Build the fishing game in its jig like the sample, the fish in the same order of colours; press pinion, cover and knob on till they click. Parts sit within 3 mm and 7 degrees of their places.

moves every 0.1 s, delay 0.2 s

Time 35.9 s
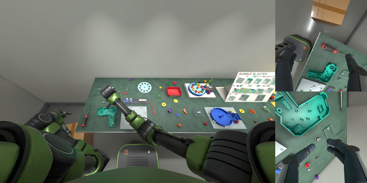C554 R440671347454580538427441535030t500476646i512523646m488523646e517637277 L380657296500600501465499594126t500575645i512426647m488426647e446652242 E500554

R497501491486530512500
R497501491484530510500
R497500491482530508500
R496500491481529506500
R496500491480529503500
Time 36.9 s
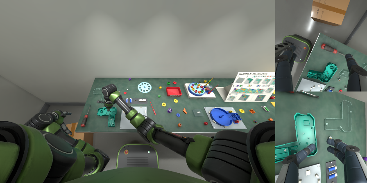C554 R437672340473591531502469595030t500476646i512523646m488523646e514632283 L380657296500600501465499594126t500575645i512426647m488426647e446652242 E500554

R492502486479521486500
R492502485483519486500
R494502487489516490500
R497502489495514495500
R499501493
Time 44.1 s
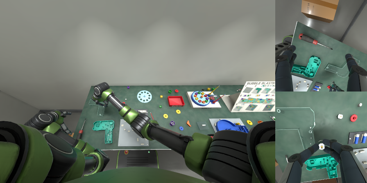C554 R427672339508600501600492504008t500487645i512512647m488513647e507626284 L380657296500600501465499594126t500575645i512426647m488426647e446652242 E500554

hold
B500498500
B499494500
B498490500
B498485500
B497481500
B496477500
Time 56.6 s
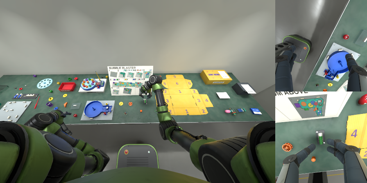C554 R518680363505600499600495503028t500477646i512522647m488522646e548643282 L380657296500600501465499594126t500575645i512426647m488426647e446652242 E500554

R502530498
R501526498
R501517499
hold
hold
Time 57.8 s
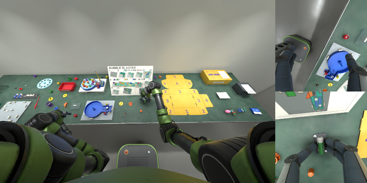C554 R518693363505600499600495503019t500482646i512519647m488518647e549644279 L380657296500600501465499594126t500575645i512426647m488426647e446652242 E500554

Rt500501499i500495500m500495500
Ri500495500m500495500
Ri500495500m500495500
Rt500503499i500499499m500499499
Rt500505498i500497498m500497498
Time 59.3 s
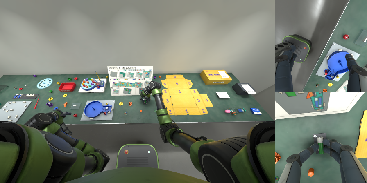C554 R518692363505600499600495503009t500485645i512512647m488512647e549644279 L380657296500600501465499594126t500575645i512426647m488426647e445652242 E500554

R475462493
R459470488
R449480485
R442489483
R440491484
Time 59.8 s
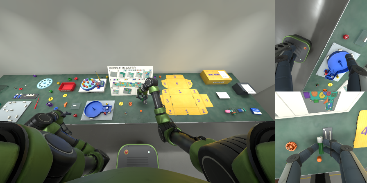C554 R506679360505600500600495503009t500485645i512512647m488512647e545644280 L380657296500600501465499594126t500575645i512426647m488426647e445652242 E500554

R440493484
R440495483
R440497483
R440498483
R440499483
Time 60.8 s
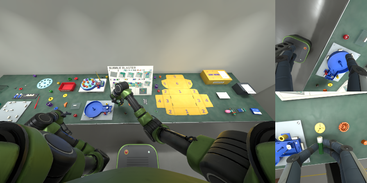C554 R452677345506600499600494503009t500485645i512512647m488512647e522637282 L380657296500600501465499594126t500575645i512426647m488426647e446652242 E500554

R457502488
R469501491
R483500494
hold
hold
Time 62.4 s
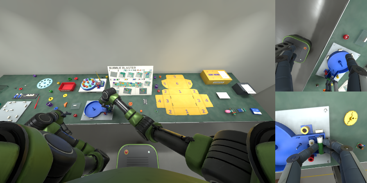C554 R435687340505600499600495503009t500485645i512512647m488512647e513632282 L380657296500600501465499594126t500575645i512426647m488426647e446652242 E500554

hold
Rt500502499i500497498
Rt500501500i500499500m500499500
Rt500499500i500501500m500501500
Rt500497500i500502500m500502500
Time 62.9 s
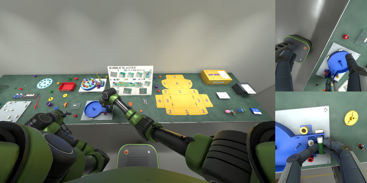C554 R435687340505600499600495503009t500486645i512512646m488512647e513632282 L380657296500600501465499594126t500575645i512426647m488426647e446652242 E500554

Rt500496500i500503499m500503499
Ri500502500
Rt500496501i500502500m500502500
Rt500495501
hold
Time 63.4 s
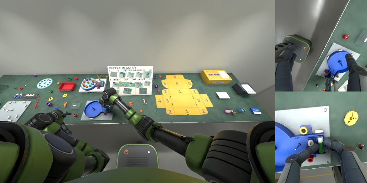C554 R435687340505600499600495503015t500484644i512516647m488516647e513632282 L380657296500600501465499594126t500575645i512426647m488426647e446652242 E500554

Rt500495502
Rt500494502
hold
Rt500494502
Rt500493502
R500499499
R501492499
R504486499501500499500t500492502
R509488499
R514494498501500499500t500501500i500502500m500502500
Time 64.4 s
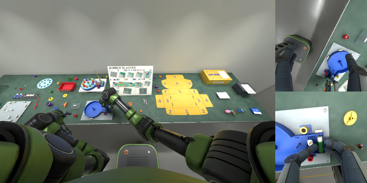C554 R435685340505600500600495503021t500478646i512516647m488516647e514632282 L380657296500600501465499594126t500575645i512426647m488426647e446652242 E500554

R513501498500500499500t500505499
R508505499i500501500
R503508499
R501509499t500501500
R501511499
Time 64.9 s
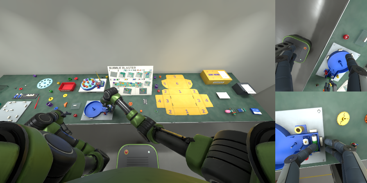C554 R439685340507600500600493503020t500481645i512518647m488518647e516634281 L380657296500600501465499594126t500575645i512426647m488426647e446652242 E500554

R502512499
R503510500
Rt500502501
hold
hold
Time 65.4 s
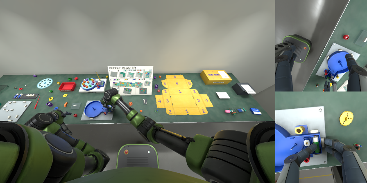C554 R438687340506600500600494503020t500480645i512518647m488518647e516634281 L380657296500600501465499594126t500575645i512426647m488426647e446652242 E500554

hold
R505508499t500502500
R505510499
hold
R505510499
Rt500502501
hold
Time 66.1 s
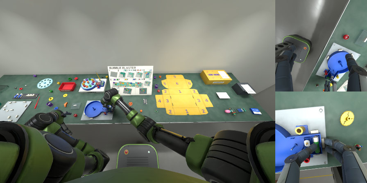C554 R438687340505600501600495503019t500481645i512518647m488518647e516634282 L380657296500600501465499594126t500575645i512426647m488426647e446652242 E500554

Rt500502501
R506508499
R506504499
R506499499
R505495499
R504492499
R503493499t500505499
hold
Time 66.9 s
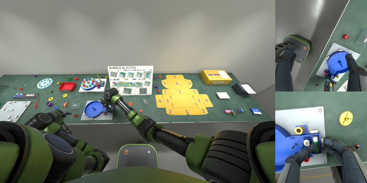C554 R439686340506600500600494503021t500480647i512518647m488518647e516634281 L380657296500600501465499594126t500575645i512426647m488426647e446652242 E500554

Rt500501499
Rt500498499
hold
R501498499t500498500
R502496499
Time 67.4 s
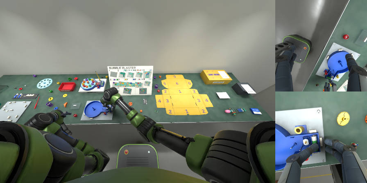C554 R439685340507600500600493503018t500483645i512518647m488518647e516634281 L380657296500600501465499594126t500575645i512426647m488426647e446652242 E500554

R503494499
R502498499
R502503499
R501507499
R501509499
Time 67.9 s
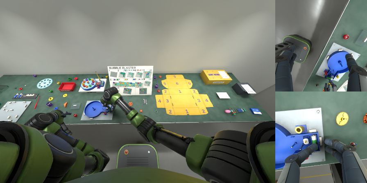C554 R439684340507600500600493503019t500481645i512518647m488518647e516634281 L380657296500600501465499594126t500575645i512426647m488426647e446652242 E500554

R501510499
R501510499
R502510499
Rt500497502
hold
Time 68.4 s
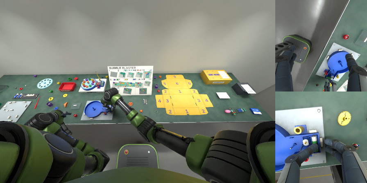C554 R439686340506600500600494503016t500484644i512518647m488518647e516634281 L380657296500600501465499594126t500575645i512426647m488426647e446652242 E500554

Rt500495503
Rt500494503
R504507499m500499500
R504499499t500499501i500497499m500497499
R504488499t500502500i500496499m500495499
R504473501500503499500i500496499m500496499
R503459506501506500500t500503499i500497499m500497499
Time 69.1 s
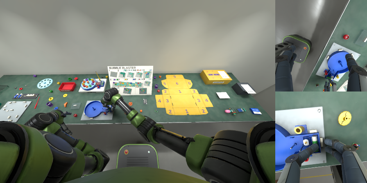C554 R439685340506600500600494503014t500484645i512516646m488515646e516634281 L380657296500600501465499594126t500575645i512426647m488426647e446652242 E500554

R507452516501513501500t500497502i500501501m500502501
R510451528500518501500t500497502i500502501
R514454540500523502500t500497501
R515457546500526502500m500501500
R517459549501527503500
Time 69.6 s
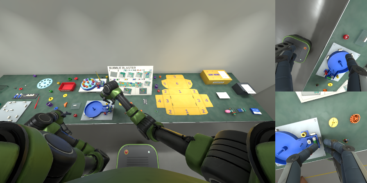C554 R442666349505600499598495483015t500484646i512515646m488515647e515631286 L380657296500600501465499594126t500575645i512426647m488426647e446652242 E500554

R516459548501527503500
R516460547502525502500
R515463544502522502500
R513469536501517501500
R510477527501511501500
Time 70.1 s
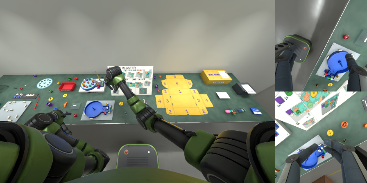C554 R448649370501600499584499446015t500483645i512515646m488516647e513622297 L380657296500600501465499594126t500575645i512426647m488426647e446652242 E500554

R506486515501506500500
hold
hold
R501499499
hold
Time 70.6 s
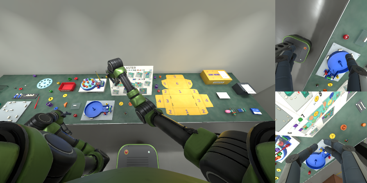C554 R451643377500600500578500438015t500483645i512515646m488516647e513618301 L380657295500600501465499594126t500575645i512426647m488426647e446652242 E500554

hold
B500502500
B501505500
B501509500
B502513500
B503517500
B503520500
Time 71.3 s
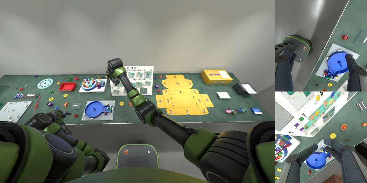C554 R450643377500600500578500438015t500483645i512515646m488516647e511618301 L379657295500600501465499594126t500575645i512426647m488426647e444652242 E500554

B503524500
B504528500
B505531500
B505534500
B505537500
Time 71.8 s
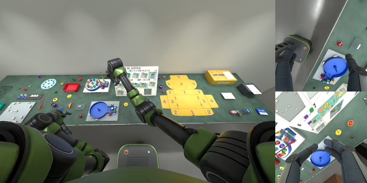C554 R450643377500600500578500438015t500483645i512515646m488516647e510618302 L379657296500600501465499594126t500575645i512426647m488426647e444652242 E500554

B506541500
B507544500
B507546500
B507549500
B508552500
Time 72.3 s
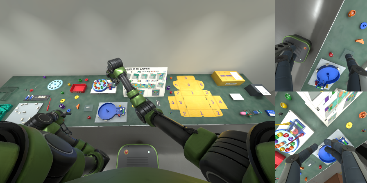C554 R450643377500600500578500438015t500483645i512515646m488516647e510618302 L380657296500600501465499594126t500575645i512426647m488426647e443652242 E500554

B508554499
B508556500
B508558500
B509560500
B509562500
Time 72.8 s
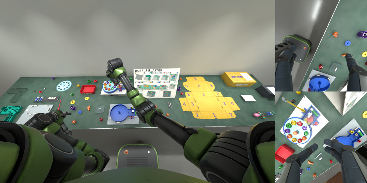C554 R450643377500600500578500438015t500483645i512515646m488516647e509618301 L380657295500600501465499594126t500575645i512426647m488426647e442652242 E500554

B510564500
B510565499
B510565499
B509566500
B510567500
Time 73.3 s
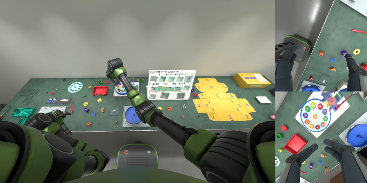C554 R450643377500600500578500438015t500483645i512515646m488516647e509618302 L380657295500600501465499594126t500575645i512426647m488426647e442652242 E500554

B510568500
B510568500
B510568500
B510568500
B510567500
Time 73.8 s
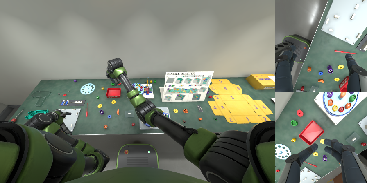C554 R451643377500600500578500438015t500483645i512515646m488516647e509618302 L380657295500600501465499594126t500575645i512426647m488426647e442652242 E500554

B510567500
B510566500
B509565500
B509564500
B509562500
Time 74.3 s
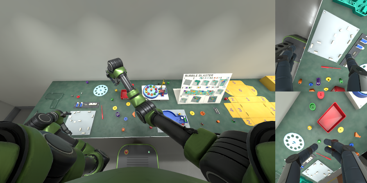C554 R451643377500600500578500438015t500483645i512515646m488516647e509618301 L380657295500600501465499594126t500575645i512426647m488426647e443652242 E500554

B509560499
B509559499
B509557500
B508555500
B507552500
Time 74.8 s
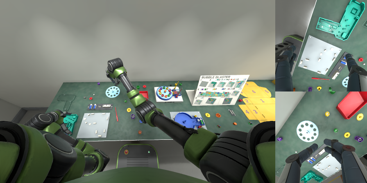C554 R451643377500600500578500438015t500483645i512515646m488516647e510618302 L380657295500600501465499594126t500575645i512426647m488426647e443652242 E500554

B507550500
B507547500
B507544500
B506541500
B506539500
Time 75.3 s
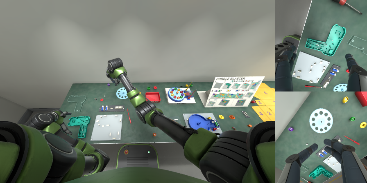C554 R451643377500600500578500438015t500483645i512515646m488516647e511618301 L380657295500600501465499594126t500575645i512426647m488426647e444652242 E500554

B505536500
B505532500
B504528500
B504524500
B503521500
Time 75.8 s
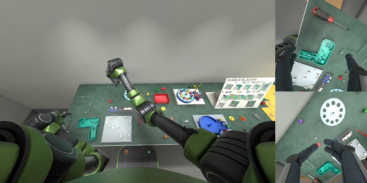C554 R451643377500600500578500438015t500483645i512515646m488516647e512618301 L380657295500600501465499594126t500575645i512426647m488426647e445652242 E500554

B502518500
B502514500
B502510500
B501506500
B500503500
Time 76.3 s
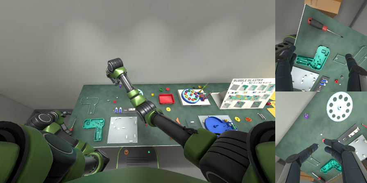C554 R451643377500600500578500438015t500483645i512515646m488516647e513618301 L380657295500600501465499594126t500575645i512426647m488426647e446652242 E500554

hold
hold
hold
hold
R499512499
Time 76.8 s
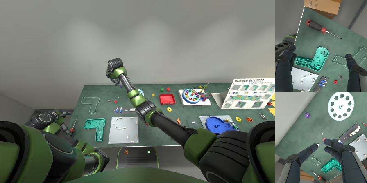C554 R451643377500600500578500438015t500483645i512515646m488516647e513618301 L380657295500600501465499594126t500575645i512426647m488426647e446652242 E500554

R499526500
R498544500500501500500
R497553500
R497559500
R497558500500501501500
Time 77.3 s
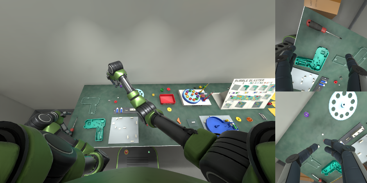C554 R450653377500600500578500437015t500483645i512515646m488516647e514620299 L380657295500600501465499594126t500575645i512426647m488426647e446652242 E500554

R497550500
R498539499
R499523499
hold
hold
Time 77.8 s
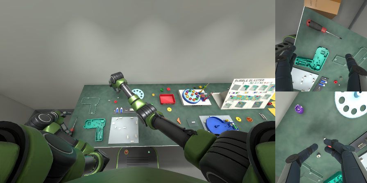C554 R448676378500600499577500437015t500483645i512515646m488516647e514622298 L380657295500600501465499594126t500575645i512426647m488426647e446652242 E500554

hold
hold
R498488496
R495476492
R491464488
R490459485
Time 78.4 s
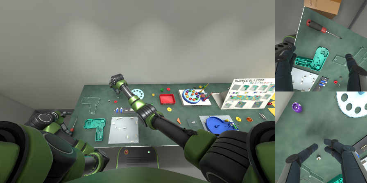C554 R447675377500600500577500437015t500483645i512515646m488516647e514622297 L380657295500600501465499594126t500575645i512426647m488426647e446652241 E500554

R490462486
R493471489
R497483494
R499492497
hold
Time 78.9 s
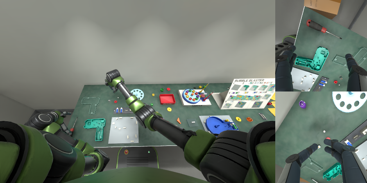C554 R443661372500600500577500437015t500483645i512515646m488516647e512622296 L380657296500600501465499594126t500575645i512426647m488426647e446652242 E500554

hold
hold
R504512499
R508526500
R512540501
R513545502
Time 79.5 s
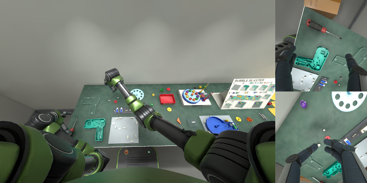C554 R444662372500600500577500437015t500483645i512515646m488516647e512623296 L380657296500600501465499594126t500575645i512426647m488426647e446652242 E500554

R514548502
R513548501
R510543500
R507538500
R505532499
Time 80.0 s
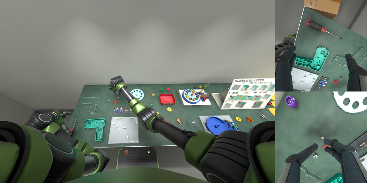C554 R449682373500600499577500437015t500483645i512515646m488516647e516626294 L380657295500600501465499594126t500575645i512426647m488426647e446652242 E500554

R503526499501500499500
R502516499
hold
hold
hold
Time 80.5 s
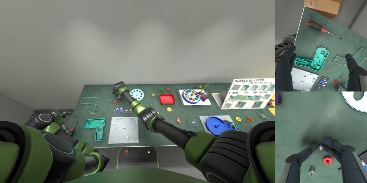C554 R450694373501600500577500437015t500484645i512515646m488516646e516626294 L380657296500600501465499594126t500575645i512426647m488426647e446652242 E500554

hold
Rt500504500i500495500m500496500
R501500499
Ri500495500m500495500
Rt500504500i500495500m500495500
Rt500504500i500495500m500495500
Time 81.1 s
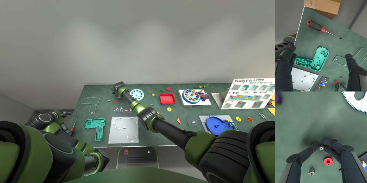C554 R450694374501600500577500437009t500486645i512512647m488513646e516626295 L380657296500600501465499594126t500575645i512426647m488426647e446652242 E500554

Rt500504500i500495500m500495500
Rt500505500i500495500m500495500
Rt500502499i500499499m500498499
Rt500503498i500499498m500497498
R501498499
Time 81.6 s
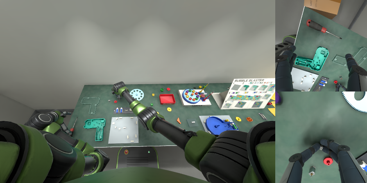C554 R450694374501600500577500437001t500490646i512505647m488509647e516626295 L380657296500600501465499594126t500575645i512426647m488426647e446652242 E500554

R502487498t500505499i500497500m500494499
R505474498500501500500m500494499
R518465494500502501500t500503500i500499501
R533463490500503500500
R550472484499504500500
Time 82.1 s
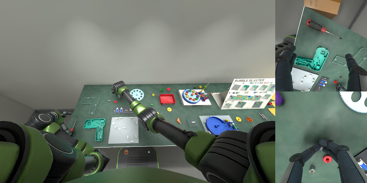C554 R451689373501600500577500436000t500491645i512503646m488510648e518628293 L380657295500600501465499594126t500575645i512426647m488426647e446652241 E500554

R560481481499505500500
R565490480499506500500
R567492480499506499500
R567493480499506499500t500504498i500499499
R567493479499506499500
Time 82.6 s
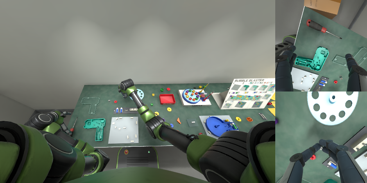C554 R473679367500600500572500431000t500490646i512503646m488509647e533641281 L380657296500600501465499594126t500575645i512426647m488426647e446652242 E500554

R567494479499506499500m500494497
R567493479499506499500
R568493479498507499500
R567493480498507499500
R567494480499507500500
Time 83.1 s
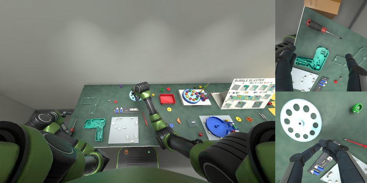C554 R502676358500600499566499425000t500491645i512502645m488509647e546648269 L380657296500600501465499594126t500575645i512426647m488426647e446652242 E500554

R566494480499507500500
R566493479499508499500
R566493480499508499500
R566493480499508499500
R566494480499508499500
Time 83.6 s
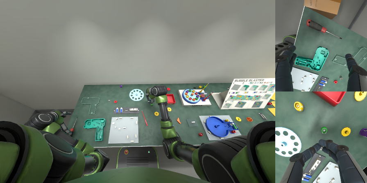C554 R531673350500600497557498418000t500491645i512502645m488509647e554651257 L380657296500600501465499594126t500575645i512426647m488426647e445652242 E500554

R566494479499508499500
R566494479499508499500
R566495479499508499500
R566496480499508499500
R567497480499508499500
